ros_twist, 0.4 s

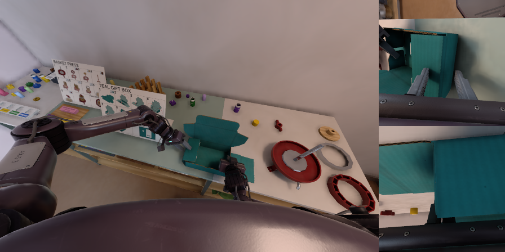R 382 -216 43, 73 -19 -65, 25 97 0, 2. L 427 22 74, -17 -59 -79, 21 76 -62, 48. Base. Head 0 54. Camera 124 0 701, 58 0 -81, 0 -100 0

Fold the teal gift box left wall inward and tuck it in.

right_twist: {linear: {x: 0.000, y: -0.001, z: 0.000}, angular: {x: 0.00, y: 0.00, z: 0.00}}
right_gripper: {position: 0.000}
left_twist: {linear: {x: -0.005, y: -0.017, z: 0.000}, angular: {x: 0.00, y: 0.00, z: 0.00}}
left_gripper: {position: 0.048}
cmd_vel: {linear: {x: 0.000, y: 0.000}, angular: {z: 0.000}}
head: {pan: 0.00, tilt: 0.00}
